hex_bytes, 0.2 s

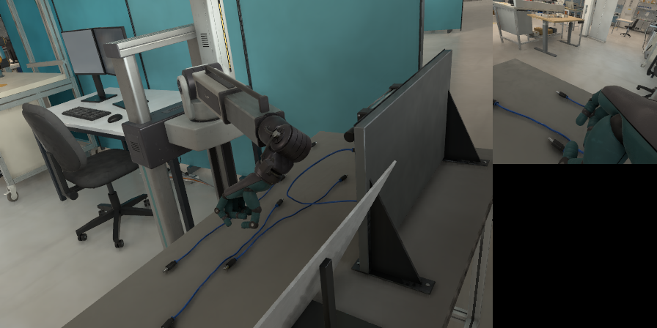R -100 504 755, -21 88 -42, -89 1 45, 10, tips 17 27 104, 17 68 106, 6 36 86, -8 31 78, -18 32 70. Base. Camera 592, -6 42 91, 99 15 0

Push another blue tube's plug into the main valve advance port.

74A80E97974C80093DE66800800800800800800800800800800800800800800800800800800
